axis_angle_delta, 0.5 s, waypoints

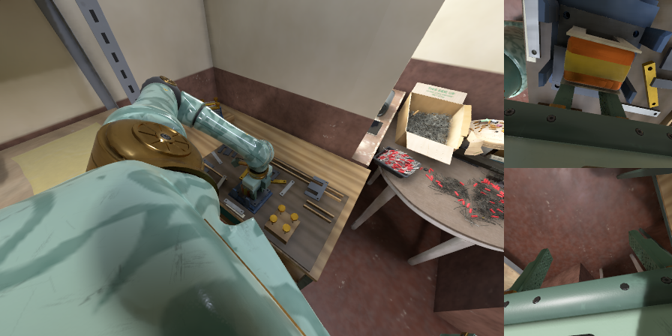R 371 -187 976, 0 -1 -100, 0 100 -1, 110. L 295 386 875, 0 0 -100, 94 35 0, 31. Base. Head 60 48. Camera 86 68 1437, 34 58 -74, 86 -51 0

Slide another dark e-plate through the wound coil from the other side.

right position: 0.0 0.0 0.0
left position: 0.0 0.0 0.0; rotation: -0.75 0.66 -0.05 0.5; gripper: 4.6
base: 0.0 0.0 0.0
head: -0.1 0.0
